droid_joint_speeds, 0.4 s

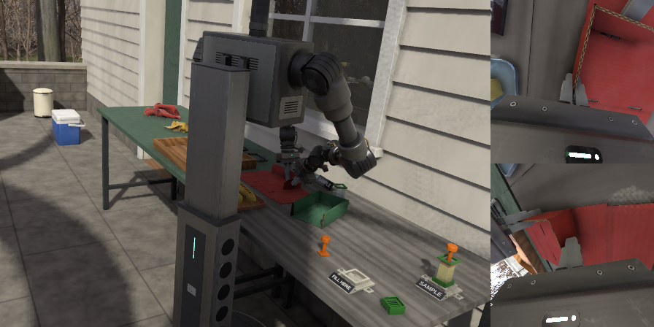R joints 34 14 -65 81 -43 -30 128, 455 53 40, 16 59 -79, -20 -76 -61, 0. L joints 68 17 -112 63 -47 6 33, 533 144 22, -7 -25 -97, -97 26 0, 2. Torso joints 921. Base. Camera -1097 -1023 724, 71 63 -31, 68 -72 9

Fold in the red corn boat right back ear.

[0.07, -0.22, 0.04, -0.48, 0.18, 0.36, -0.27, 1.00, 0.00, 0.00, 0.00, 0.01, 0.00, 0.00, 0.00, 1.00, 0.000, 0.000, 0.000, 0.000]
